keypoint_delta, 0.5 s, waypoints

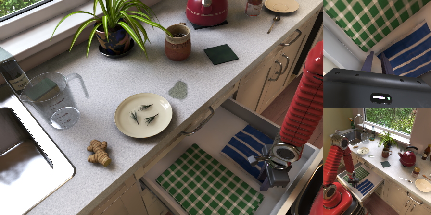R 310 867 363, -1 100 1, 4 -1 100, 28. Camera 882, -5 76 65, 100 7 0

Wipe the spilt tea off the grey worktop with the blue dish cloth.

R500503500500501500500501500
